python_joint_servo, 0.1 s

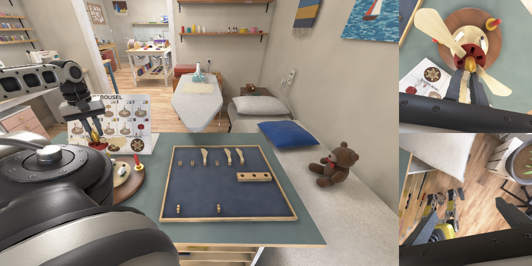R joints 161 65 -120 108 128 -115 44, 300 -320 454, 0 0 -100, 0 -100 0, 110. L joints 74 127 -81 89 101 -85 38, 113 661 226, 3 -1 -100, -97 23 -3, 17. Torso joints 417. Base. Head 50 34. Camera 97 68 539, 53 63 -56, 77 -64 0
right.servo_j([2.807, 1.141, -2.096, 1.889, 2.232, -2.011, 0.766])
right.gripper.move(0.110)
left.servo_j([1.291, 2.224, -1.412, 1.552, 1.770, -1.492, 0.670])
left.gripper.move(0.017)
torso.move(0.417)
base.move(0.000, 0.000, 0.000)
head.move(0.871, 0.593)

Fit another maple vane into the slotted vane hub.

left.servo_j([1.260, 2.226, -1.317, 1.535, 1.787, -1.565, 0.670])
left.gripper.move(0.030)
